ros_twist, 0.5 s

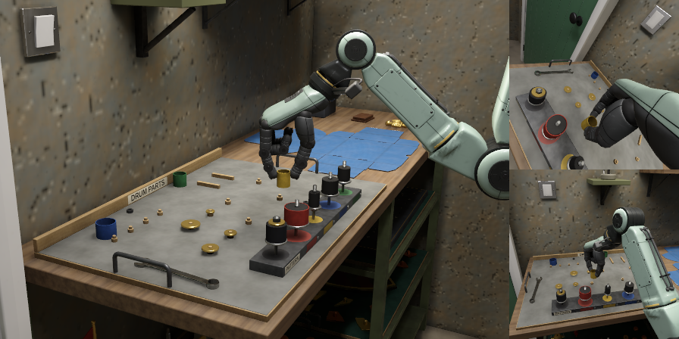R 468 207 142, 1 1 -100, 82 58 1, 10, tips 20 35 148, 21 76 150, 8 53 83, -13 50 74. Base. Camera -164 1154 514, 57 -76 -31, -80 -60 1

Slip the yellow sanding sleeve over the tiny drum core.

twist: {linear: {x: -0.071, y: -0.099, z: 0.002}, angular: {x: 0.00, y: 0.00, z: 0.00}}
gripper: {position: 0.000}
thumb: {thumb_x: 0.000, thumb_y: 0.000, thumb_z: 0.000}
index: {index_x: 0.000, index_y: 0.000, index_z: 0.000}
middle: {middle_x: 0.000, middle_y: 0.000, middle_z: 0.000}
ring: {ring_x: 0.000, ring_y: 0.000, ring_z: 0.000}
cmd_vel: {linear: {x: 0.000, y: 0.000}, angular: {z: 0.000}}
